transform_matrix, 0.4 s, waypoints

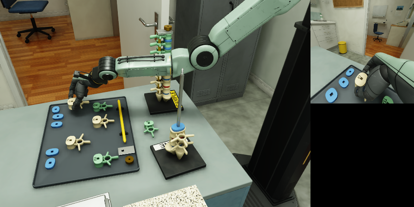R 822 -299 55, 51 8 -86, 17 -99 0, 27, tips 20 24 148, 19 88 150, 8 52 80, -13 49 72. Base. Camera 766 610 686, -26 -75 -60, -95 32 0
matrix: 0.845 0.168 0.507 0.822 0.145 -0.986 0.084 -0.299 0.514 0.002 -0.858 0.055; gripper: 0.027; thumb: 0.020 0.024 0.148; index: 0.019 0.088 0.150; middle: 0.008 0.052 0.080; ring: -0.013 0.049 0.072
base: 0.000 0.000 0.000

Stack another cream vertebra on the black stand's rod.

matrix: 0.845 0.169 0.507 0.822 0.146 -0.986 0.085 -0.299 0.514 0.002 -0.858 0.058; gripper: 0.012; thumb: 0.021 0.038 0.146; index: 0.021 0.073 0.147; middle: 0.008 0.053 0.076; ring: -0.013 0.050 0.068
